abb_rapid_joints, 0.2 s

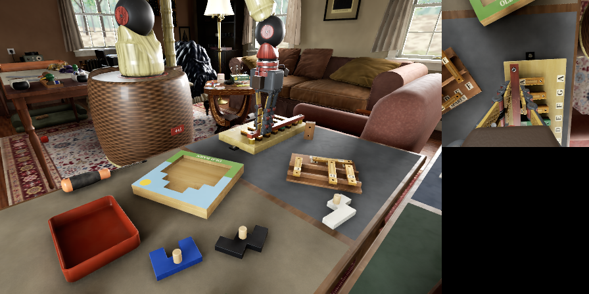R joints -15 13 44 99 -3 25 118, 491 112 69, 0 -3 -100, -98 17 0, 19. Torso joints 245. Camera 850 -544 348, -57 70 -43, 78 63 -1
MoveAbsJ [-14.5,12.9,43.6,98.7,-3.3,25.0,117.5], vmax, fine, tool0;
g_MoveTo 19.0;
Set_torso [244.8];

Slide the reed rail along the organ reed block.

MoveAbsJ [-15.2,13.0,43.0,98.2,-4.7,27.0,119.3], vmax, fine, tool0;
g_MoveTo 14.4;
